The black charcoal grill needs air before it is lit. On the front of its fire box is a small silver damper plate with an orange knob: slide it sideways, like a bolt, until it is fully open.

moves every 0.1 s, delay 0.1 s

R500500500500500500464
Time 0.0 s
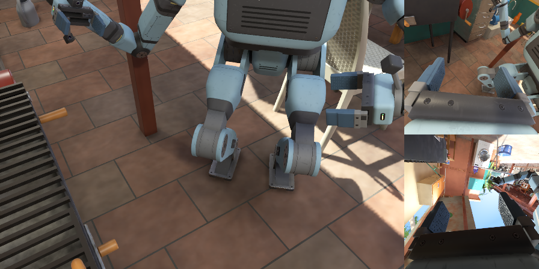C544 R420610467559522422568537563094e435671557 L565609388409526533531486594094e682639423

R503501495500500502500
R507503488501499505500
R512504479502498509500
R518506471502497512500
R522508464503496515500
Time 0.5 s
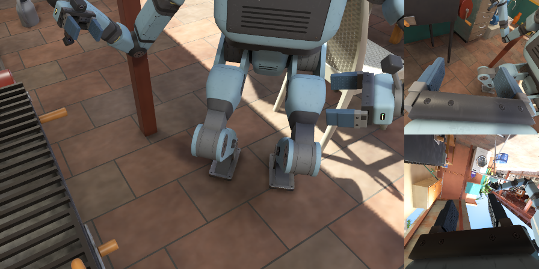C544 R424611459558530424563543565058e432670556 L565609388409526533531486594094e682639423

R523509459503496517500
R524510457503496518500e469480478
R524510457503496518500e467477473
R524510456503496519500e466473469
R523510456503496519500e467471464
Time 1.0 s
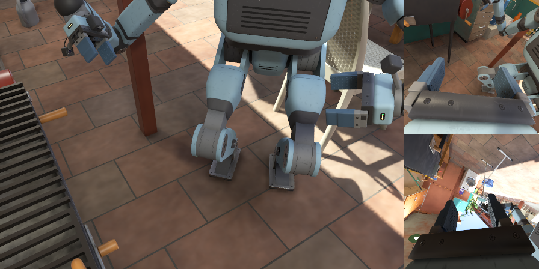C544 R437617436551552431540556572058e416660545 L565609388409526533531486594094e682639423

R522509456503496518500e472472458
R522510456503496518500e479476451
R521510456503496518500e489482445
R520510455503496518500e498489441
R520511455503496518500e507494439
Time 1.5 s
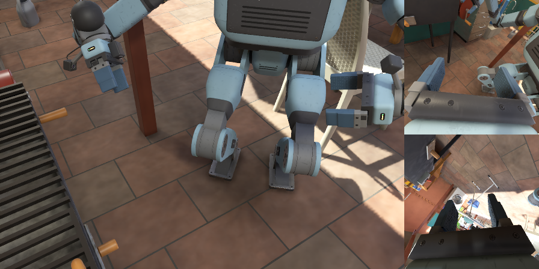C544 R449623411534572439513560579058e403646520 L565609388409526533531486594094e682639423

R520511455503496518500e512496440
R520511454503496518500e515494443
R519512454503496518500
R517512454503496519500
R516513453503496519500
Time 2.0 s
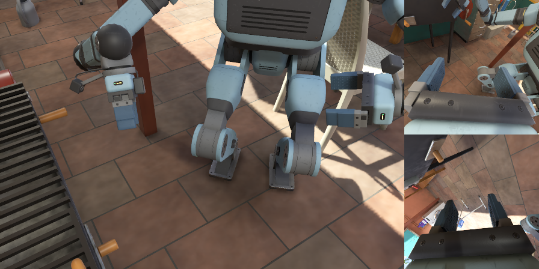C544 R460629386511583446486555582058e410643488 L565609388409526533531486594094e682639423

R514514453503496518500
R513515453503496518500
R509517453503495518500
R506519452503495518500
R501519456502496517500e521486470
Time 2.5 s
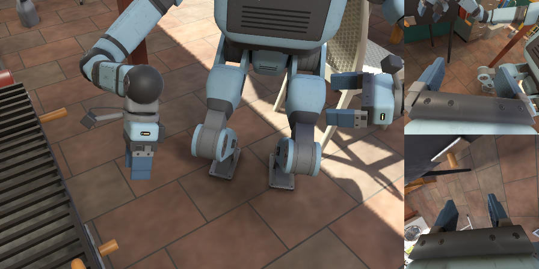C544 R466638360485586452462540583058e423637463 L565609388409526533531486594094e682639423

R496519463502497516500e516487477
R492517472502497513500
R491514481501497509500
R493509489500498505500
R497503496500500502500
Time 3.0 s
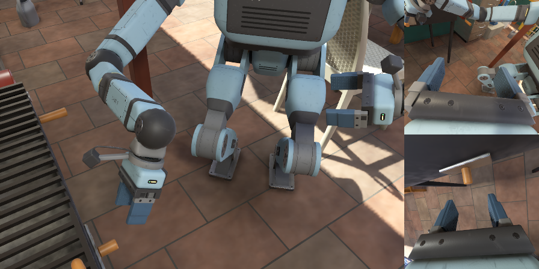C544 R463648344468582453449526582058e431631452 L565609388409526533531486594094e682639423

hold
R500500500
hold
R497505497
R493511492
R489518487
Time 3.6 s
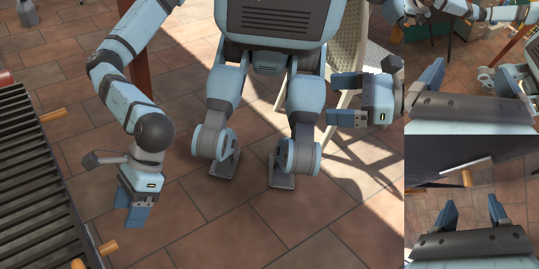C544 R462649343467582453449526582058e432631451 L565609388409526533531486594094e682639423

R487524483
R488525484
R489522486499499500489
R492516489
R495511493e503498497
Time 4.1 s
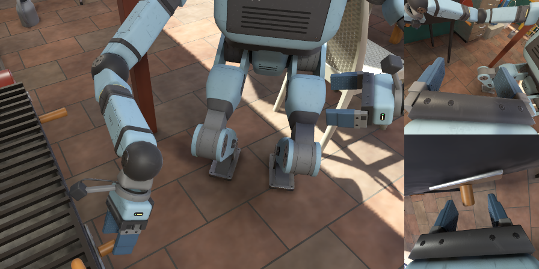C544 R455661334467582453449526582053e436633449 L565609388409526533531486594094e682639423

R497506496
R498502499
hold
R500500500500500500460
R500500500500500500460
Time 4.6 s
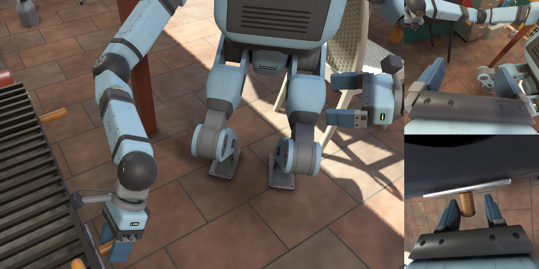C544 R454664332467582453448526581047e437633449 L565609388409526533531486594094e682639423

R500500500500500500460
R500500500500500500465
hold
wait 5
R498500502
R496500506
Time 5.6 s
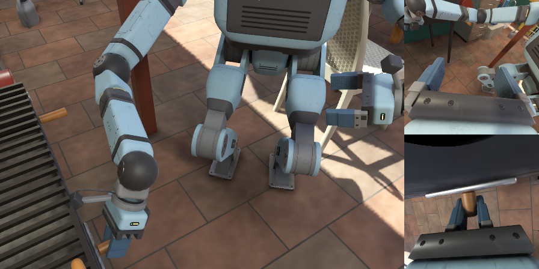C544 R454664332467582453448526582021e437633449 L565609388409526533531486594094e682639423

R493500510
R491500513
R490500515
R490500516
R490500515
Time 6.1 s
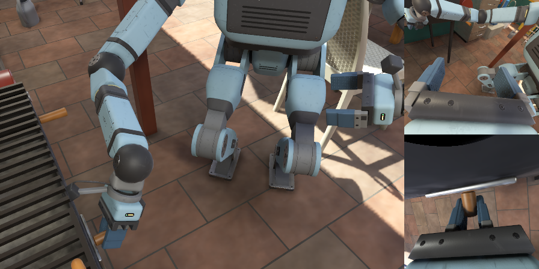C544 R450664338467582453448526582021e431634454 L565609388409526533531486594094e682639423

R491500514
R493500511
R494500508
R495500507
R496500506
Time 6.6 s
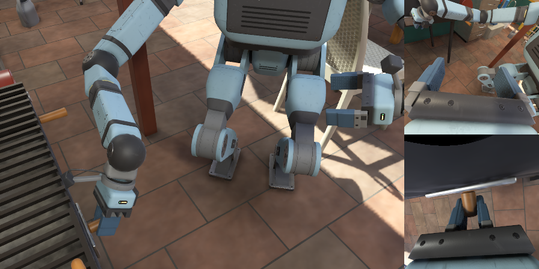C544 R446664345467582453449526582021e425636460 L565609388409526533531486594094e682639423

R497500504
R497500503
R497500504
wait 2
R500499501
hold
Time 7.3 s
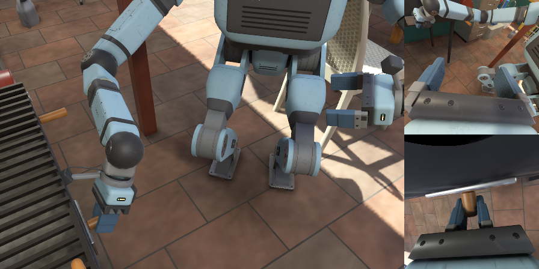C544 R445664346467582453448526581021e424636461 L565609388409526533531486594094e682639423

hold
hold
R500500500
hold
hold
hold
R500500500500500500526
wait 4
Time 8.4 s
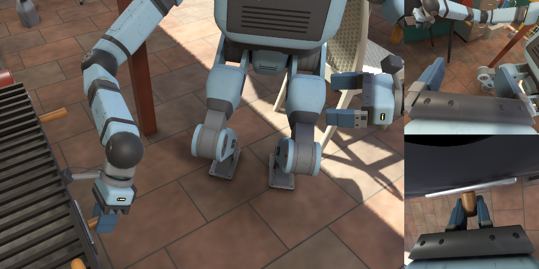C544 R445664346467582453449526582021e424636461 L565609388409526533531486594094e682639423

hold
hold
hold
R501498502500500500540
R504494507500500500540
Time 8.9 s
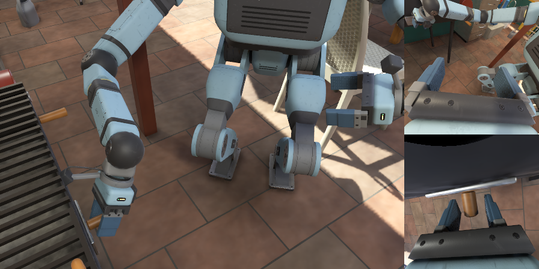C544 R445664346467582453448526582057e424636461 L565609388409526533531486594094e682639423

R508488513500500500526
R514481518
R521475522
R525471525
R525470525e495494501
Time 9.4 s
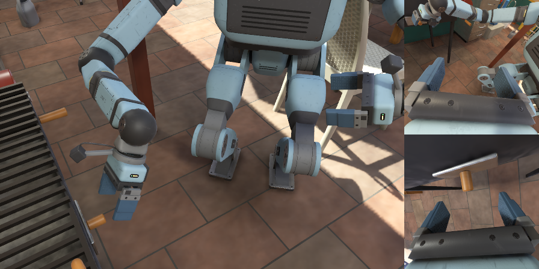C544 R453654356467582453448527581094e422636464 L565609388409526533531486594094e682639423

R522474521
R518480517
R513486512
R508491508
R504496504
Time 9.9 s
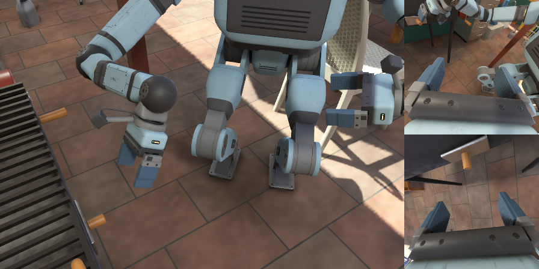C544 R463642366467582453448527581094e420634464 L565609388409526533531486594094e682639423

hold
hold
hold
hold
hold
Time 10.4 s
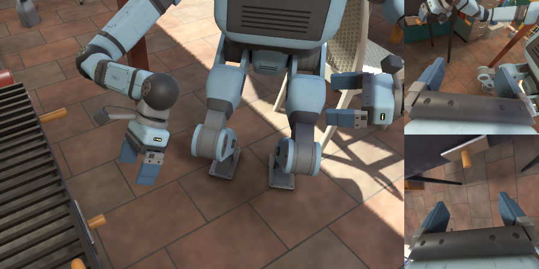C544 R464642366467582453449526582094e420634464 L565609388409526533531486594094e682639423

hold
hold
hold
hold
hold
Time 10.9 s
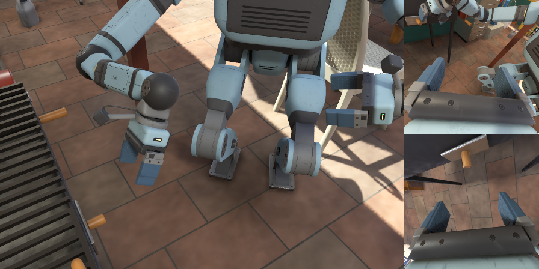C544 R464642366467582453449526582094e420634464 L565609388409526533531486594094e682639423

done
